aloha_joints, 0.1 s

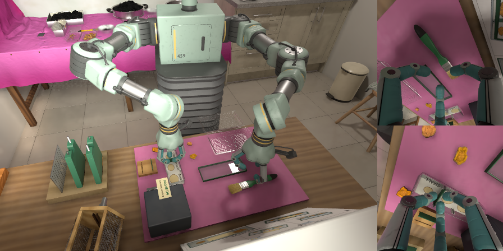R joints 100 25 -114 95 -106 83 -146, 511 -123 38, -2 -1 -100, 99 14 -2, 13, tips 0 -15 146, 12 7 146, -12 8 145. L joints 93 17 -99 58 -116 104 14, 628 137 80, -2 2 -100, 100 9 -2, 42, tips 0 29 133, 24 -15 132, -25 -15 132. Torso joints 302. Base. Camera 1051 -126 688, -73 9 -67, 12 99 1
[1.624, 0.290, -1.725, 1.016, -2.029, 1.817, 0.239, 0.29, 0.000, 0.029, 0.133, 0.024, -0.015, 0.132, -0.025, -0.015, 0.132, 1.739, 0.444, -1.994, 1.663, -1.852, 1.452, -2.541, 0.09, 0.000, -0.015, 0.146, 0.012, 0.007, 0.146, -0.012, 0.008, 0.145, 0.302, 0.000, 0.000, 0.000]

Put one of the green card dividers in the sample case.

[1.624, 0.289, -1.725, 1.016, -2.029, 1.816, 0.239, 0.29, 0.000, 0.029, 0.132, 0.024, -0.014, 0.132, -0.025, -0.015, 0.132, 1.757, 0.446, -1.991, 1.667, -1.841, 1.467, -2.548, 0.13, 0.000, -0.015, 0.147, 0.015, 0.009, 0.148, -0.017, 0.010, 0.147, 0.302, 0.000, 0.000, 0.000]
